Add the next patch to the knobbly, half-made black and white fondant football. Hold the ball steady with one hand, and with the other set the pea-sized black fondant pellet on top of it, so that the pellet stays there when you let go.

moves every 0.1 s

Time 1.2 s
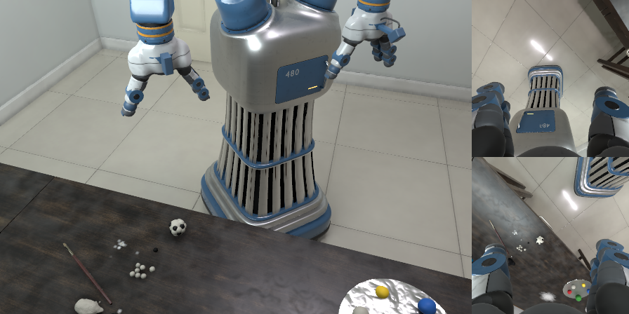C541 R468595403500600500589500546115t500428616i515570617m485570617e475505471 L567595434500600500411500454115t500572616i515429617m485429617e581508503

Li500498499m500501500
Lt500502498i500492495m500503500
Lt500492503i500493495m500514504
Lt500490503i500493495m500515504
Lt500487504i500492494m500515503
Lt500488503i500492494m500511502
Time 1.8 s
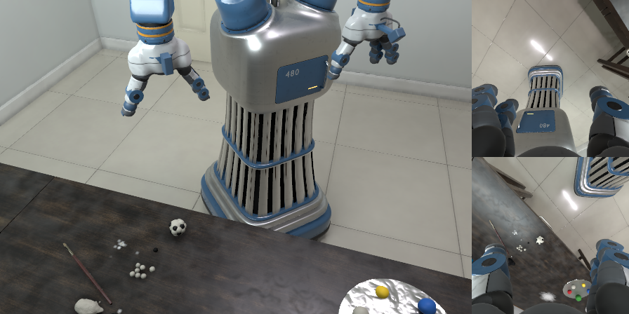C541 R468595403500600500589500546115t500428616i515570617m485570617e475505471 L567595434500600500411500454109t500564618i515422612m485443621e581508503

Lt500489502m500509501
Lt500491501i500496497m500507500
Lt500492499
Lt500493499m500504499
Lt500493498m500504499
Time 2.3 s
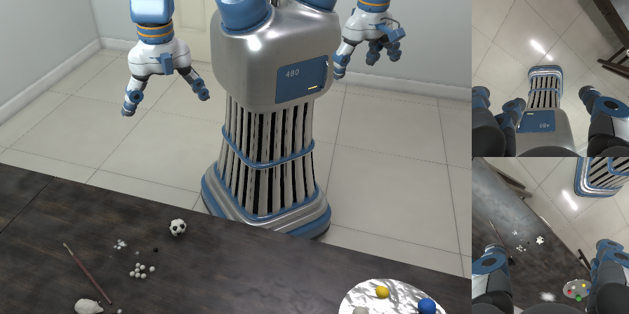C541 R468595403500600500589500546115t500428616i515570617m485570617e475505471 L567595434500600500411500454094t500550619i515416608m485453621e581508503

Lt500492498m500504499
Lt500492498m500504499
Lt500493497m500504498
Lm500504498
Lm500504498
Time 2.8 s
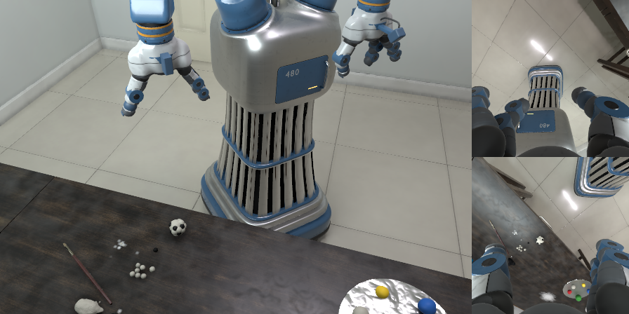C541 R468595403500600500589500546115t500428616i515570617m485570617e475505471 L567595434500600500411500454081t500541617i515415608m485458619e581508503

Lm500504498
hold
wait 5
Le495499500
Le487498501
Le482498502
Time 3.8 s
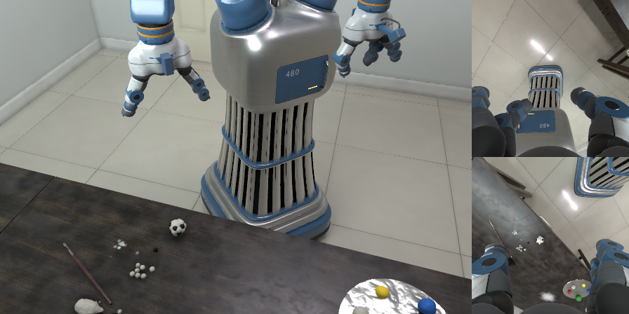C541 R468596403500600500589500546115t500428616i515570617m485570617e475505471 L567595434500600500411500454077t500539615i515415608m485463617e578508503

Le481498502
Le481498501
Rt500501500i500498500m500498500 L499500500e481499501
R499501496499503498500t500507500i500492500m500492500 L488501495495504499500e482499503
R497502490498507496500t500512500i500488500m500488500 L475502488489508498500
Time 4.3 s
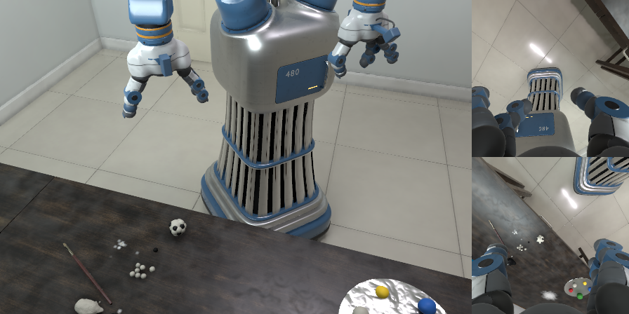C541 R468596401502600499590499543111t500432617i515565618m485565618e475505470 L564595432501600494409498458077t500539615i515415608m485463617e568507504

R495504485498510495500t500511500i500489500m500489500 L464504482484512498500
R496504482497511494500t500510499i500490499m500490499 L456505478480514498500
R496505481496512493500t500510499i500490499m500490499 L453505476479515498500
R495505480496513492500t500511500i500489500m500489500 L452504475478516497500
R494505479496514492500t500511498i500488497m500488497 L451505475478516497500
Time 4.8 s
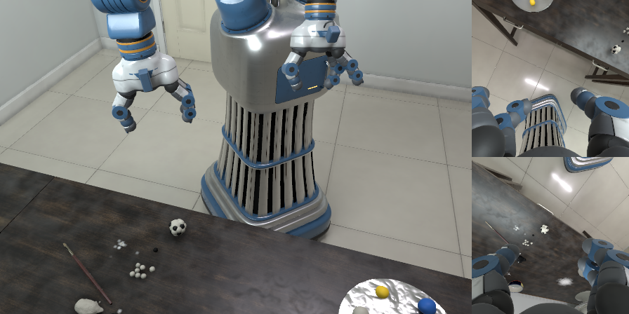C541 R465598391514599491597488521079t500448616i515550617m485550617e472511465 L539598420498591458401492487077t500539615i515415608m485463617e555507507

R495506478496514492500t500512495i500488495m500488495 L451506475478516498500
R495506478496514492500t500512493i500488493m500488493 L452506475478516498500
R495505479496514492500t500513493i500488494m500488494 L452505476478516498500
R495505479496513493500t500512495i500488496m500488496 L451505475478516498500
R495505480497513493500t500512498i500488498m500488498 L452505475477516498500
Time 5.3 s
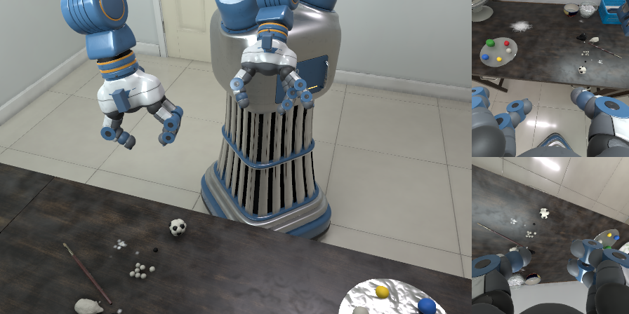C541 R463602379524595480597475496044t500466608i515533610m485533610e468520459 L512601406484567428402498520077t500539615i515415608m485463617e538517506

R496505481497513493500t500511499i500490499m500490499 L452506475477516497500
R496505482497512494500t500512500i500487500m500487500 L453506474478516497500
R496504483497509495500t500512500i500488500m500488500 L455506476479515498500e473544493
R496504485497508495500t500503499i500497499m500497499 L458506478481514499500e478546493
R497504486498506496500t500502499i500498499m500498499 L462505481483513499500e487543491
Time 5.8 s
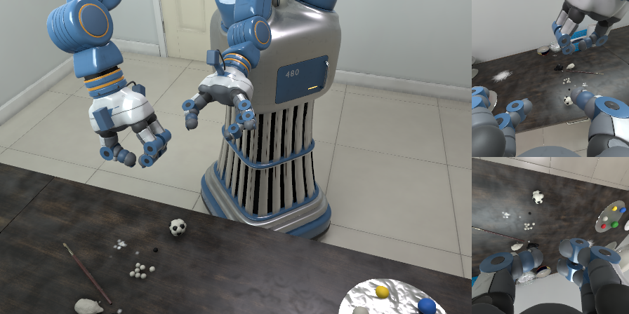C541 R460605369530591470591464479019t500479608i515520609m485520609e466527455 L487605393463537415412515545077t500539615i515415608m485463617e523539502

R497503486499504498500t500503499i500497499m500497499 L468504483485511498500e495539489
R497503485499502499500t500506497i500495498m500495498 L475503485487508499500
R497504486t500501500i500499500m500499500 L481503488490507500500
R498502492t500501500i500499500m500499500 L488501494494504500500
Rt500503498i500497498m500497498
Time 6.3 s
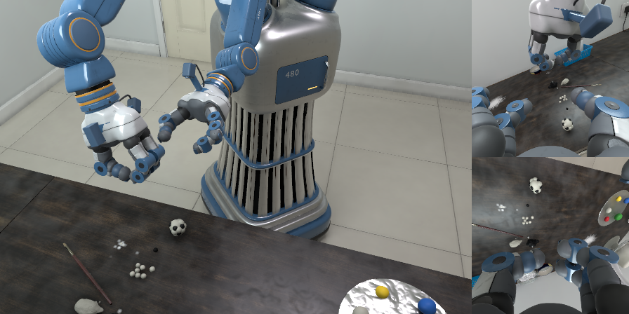C541 R459606363530590468590462478014t500482607i515518609m485518609e466536451 L477606387453523415418525551077t500539615i515415608m485463617e522555498

Rt500500501i500499501m500499501
Rt500502499i500498499m500498499
Rt500505497i500496498m500496498
R500503500t500499501i500500501m500500501 L500503499
R500507500t500501500i500499500m500499500e501507499 L500508500e500509500
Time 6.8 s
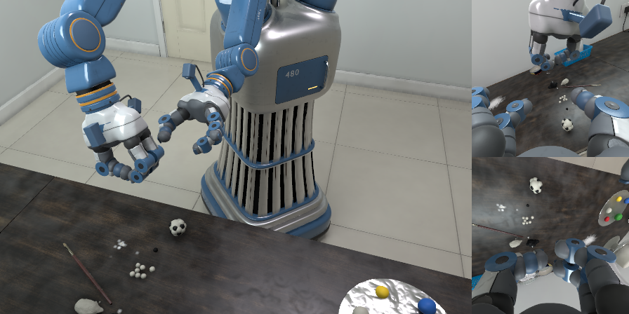C541 R459607363530590468590462478007t500485605i515514608m485514608e466536451 L477606387453522414418525551077t500539615i515415608m485463617e522556498

R500514500t500498502i500502501m500502501e501514500 L500514501e500514500
R500520500t500501500i500499500m500499500e501519500 L500519500e500519500
R500524500t500499501i500501501m500501501e500521500 L500523500e500523499
R500521500t500501500i500499500m500499500e500520500 L500522500e500521500
R500518501t500499502i500500501m500500501e500518500 L500519500e500519500
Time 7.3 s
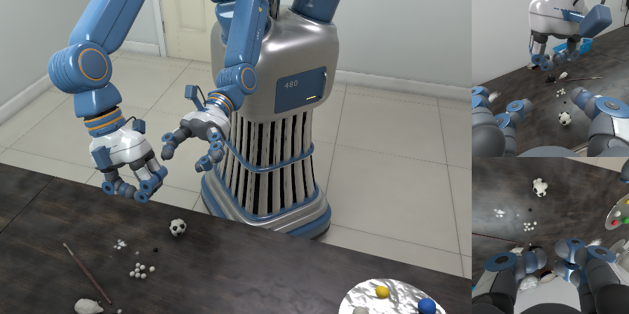C541 R459618363530590468590462478009t500484607i515515609m485515609e466546450 L477617387453522414418525551077t500539615i515415608m485463617e522567498

R500518500e500518501 L500518501e500518500
R500518500t500499501e500518500 L500518501e500518500
R500517500e500517500 L499516500e500517500
R500516500e500517501 L500516500e500517500
R500516501e500517501 L500517501e500517500
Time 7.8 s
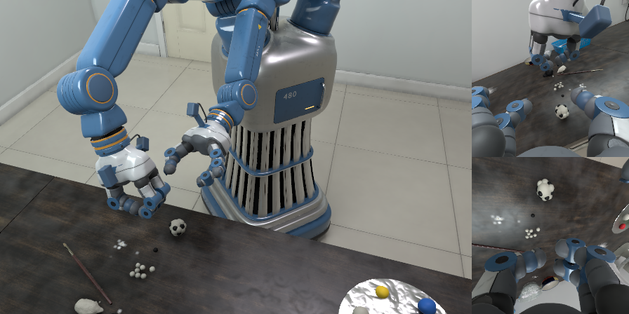C541 R459628363530590468590462478010t500483608i515515609m485515609e466556450 L477628387453522414418525551077t500539615i515415608m485463617e522577498

R500518501e500518501 L500518501e500518500
R500519500e500519500 L500519500e500520500
R500517500e500518500 L500517500e500519500
R500517500e500518500 L500517500e500518500
R500517500e500518500 L500517501e500517500
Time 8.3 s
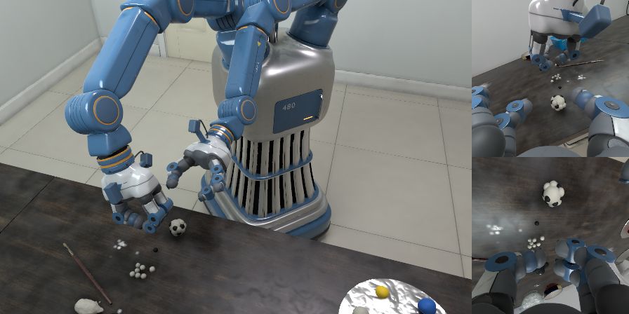C541 R459639363530590468590462478010t500483608i515515609m485515609e466566450 L477638387453522414418525551077t500539615i515415608m485463617e522587498

R500516500e500517500 L500516500e500517500
R500516501e500517501 L500516500e500517500
R500517501e501518501 L500517501e500518500
R500515500e501518501 L500515501e500516501
R500510500e501513501 L499510500e500512501
